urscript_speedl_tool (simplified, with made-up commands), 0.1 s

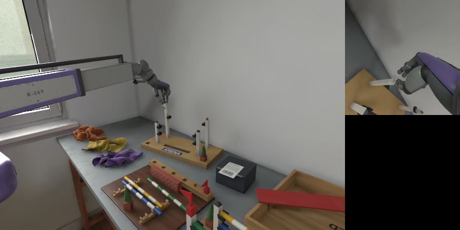R -61 270 1112, 25 96 -16, 57 -1 82, 14, tips 15 33 122, 24 62 123, 6 62 123, -8 30 76, -18 32 68. Base. Camera 512, -1 30 95, 100 4 0

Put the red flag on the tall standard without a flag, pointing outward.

speedl(in_tool([-0.022, 0.002, -0.059, 0.00, 0.00, 0.00]), a=5)
rq_move(217)
set_thumb([0.000, 0.000, 0.000])
set_index([0.000, 0.000, 0.000])
set_middle([0.000, 0.000, 0.000])
set_ring([0.000, 0.000, 0.000])
set_little([0.000, 0.000, 0.000])
set_base([0.000, 0.000, 0.00])
